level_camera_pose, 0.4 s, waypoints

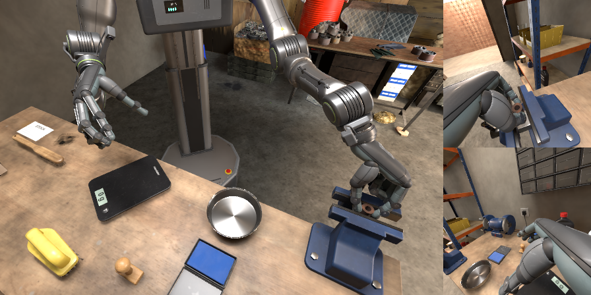R -229 326 411, 67 67 -33, -27 -19 -94, 114, tips 18 -13 147, 25 124 148, 5 125 149, -15 125 145, -33 123 122. L 332 455 252, -12 93 -35, -90 5 43, 9, tips 18 -36 147, 19 -74 149, 8 -53 75, -12 -51 67, -26 -49 61. Camera 1463, 0 71 71, 100 1 0
R443582353567567467473481406114t500500500i500500500m500500500r500500500l500500500 L583614313488593465410505543009t500500500i500500500m500500500r500500500l500500500

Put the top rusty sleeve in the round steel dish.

R443582353567567467473480406100t500511501i500489501m500489500r500489500l500492504 L583612313488593465410505543000t501489497i501511497m500500501
